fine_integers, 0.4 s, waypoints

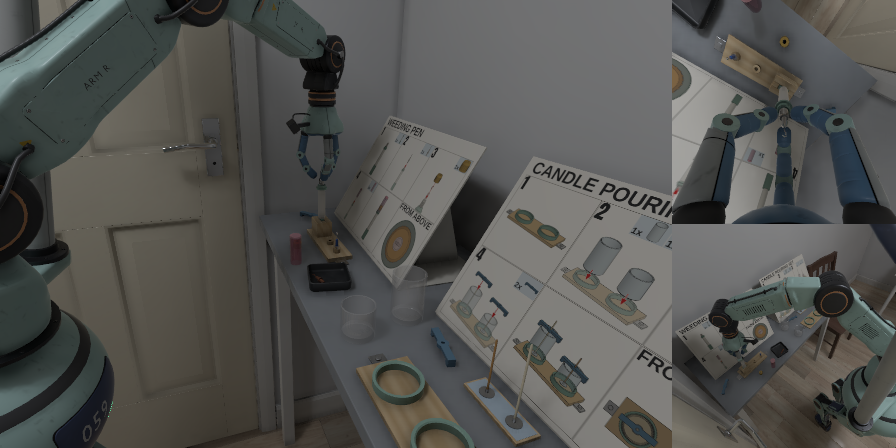R 375 473 980, -1 1 -100, -28 96 1, 19, tips 0 -17 146, 16 8 146, -15 9 146. Base. Camera 336 -452 1230, 7 92 -38, 100 -7 1
37527,47292,98041,4465,-31048,-116,1908,0,-1719,14598,1556,837,14632,-1530,904,14643,0,0,0

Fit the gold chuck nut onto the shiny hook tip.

36639,46378,102257,6215,-30739,-107,3063,0,-2319,14598,2056,1137,14632,-2030,1204,14643,28,25,0
